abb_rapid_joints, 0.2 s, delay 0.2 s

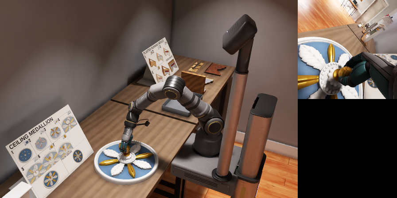R joints -37 41 -38 108 -106 -63 44, 443 134 90, 3 -2 -100, 0 100 -2, 26, tips 13 20 104, 17 57 105, 3 59 105. Torso joints 585. Base. Camera -243 1328 1146, 38 -79 -48, -89 -45 4
MoveAbsJ [-36.8,40.6,-37.8,108.3,-105.9,-62.6,44.0], vmax, fine, tool0;
g_MoveTo 25.7;
Set_thumb [12.8,19.9,104.3];
Set_index [17.4,57.3,105.0];
Set_middle [3.1,59.1,105.0];
Set_torso [585.2];
Set_base [0.0,0.0,0.0];

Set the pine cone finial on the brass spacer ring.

MoveAbsJ [-36.2,41.7,-37.2,108.2,-105.0,-62.2,43.1], vmax, fine, tool0;
g_MoveTo 9.4;
Set_thumb [14.0,35.4,100.4];
Set_index [17.8,47.9,103.0];
Set_middle [4.1,53.5,103.2];
